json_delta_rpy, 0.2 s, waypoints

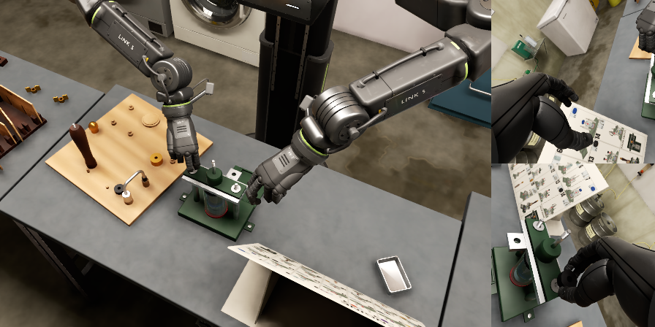R 489 -18 190, 0 0 -100, 77 64 0, 19, tips 13 22 104, 20 54 106, 5 53 105, -9 36 47, -18 35 43. L 558 204 321, 0 0 -100, -76 64 0, 50, tips 12 -8 104, 20 -70 106, 5 -71 105, -8 -34 56, -18 -33 50. Base. Camera 964 340 985, -53 -25 -81, -45 89 2

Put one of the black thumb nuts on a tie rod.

{"right": {"position": {"x": 0.4, "y": -0.1, "z": -4.6}, "rotation": {"roll": 0.0, "pitch": -0.1, "yaw": 0.0}, "grip": 0.05, "thumb": {"thumb_x": 3.0, "thumb_y": 19.0, "thumb_z": -6.0}, "index": {"index_x": -1.9, "index_y": -10.4, "index_z": -3.2}, "middle": {"middle_x": -0.3, "middle_y": -8.3, "middle_z": -3.2}, "ring": {"ring_x": -0.2, "ring_y": 0.2, "ring_z": -0.3}, "little": {"little_x": 0.4, "little_y": 0.1, "little_z": 0.1}}, "left": {"position": {"x": -0.1, "y": -0.1, "z": 0.1}, "thumb": {"thumb_x": 0.2, "thumb_y": 0.0, "thumb_z": 0.0}, "index": {"index_x": 0.0, "index_y": 0.6, "index_z": 0.0}, "middle": {"middle_x": 0.0, "middle_y": -0.2, "middle_z": 0.0}, "ring": {"ring_x": 0.0, "ring_y": 0.0, "ring_z": 0.1}, "little": {"little_x": 0.2, "little_y": 0.4, "little_z": -0.3}}}
